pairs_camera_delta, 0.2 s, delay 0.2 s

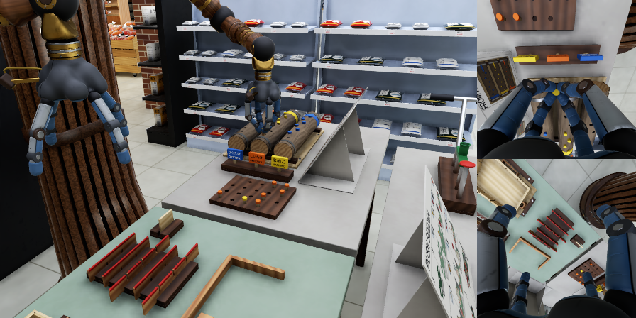R -319 -27 762, 2 91 41, 48 -37 79, 195, tips 0 -110 179, 109 0 179, 0 109 179, -109 0 179. L 92 -116 1360, 3 92 40, -95 15 -27, 10, tips 0 15 178, 16 1 178, 0 -15 179, -14 0 179. Base. Camera 621, -2 -91 -41

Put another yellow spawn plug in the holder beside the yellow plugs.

R: position x=+0 y=+0 z=+0 rotation rx=+0.0 ry=+0.0 rz=+0.0 | L: position x=+23 y=-50 z=+88 rotation rx=+0.4 ry=-0.2 rz=+0.3 grip=-10 thumb thumb_x=+0 thumb_y=-8 thumb_z=-4 index index_x=-11 index_y=+0 index_z=-6 middle middle_x=+0 middle_y=+12 middle_z=-7 ring ring_x=+12 ring_y=+0 ring_z=-7 | base forward=+0 left=+0 turn_left=+0.0
